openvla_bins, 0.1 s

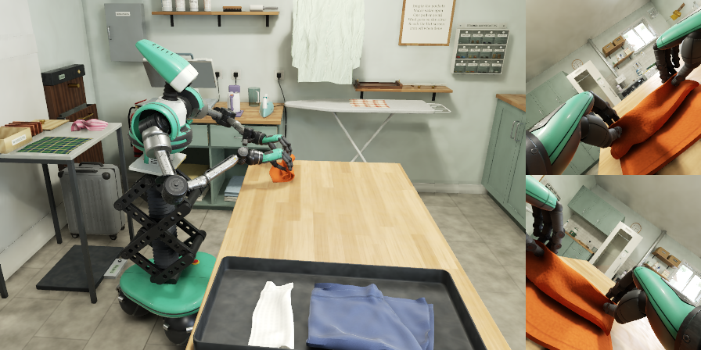R 113 -36 1936, 68 63 38, 71 -69 -13, 5, tips 17 32 125, 22 53 126, 3 50 127, -13 48 122, -28 49 109. L 114 -99 2091, 64 77 0, -65 54 53, 6, tips 15 -35 124, 20 -58 126, 3 -55 127, -13 -48 122, -27 -50 109. Base. Camera 879, 0 -93 -37

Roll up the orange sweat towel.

127 130 129 128 129 126 1 128 128 128 128 128 128 128 128 128 128 128 128 128 128 128 127 130 129 127 128 127 0 128 128 128 128 128 128 128 128 128 128 128 128 128 128 128 128 128 128
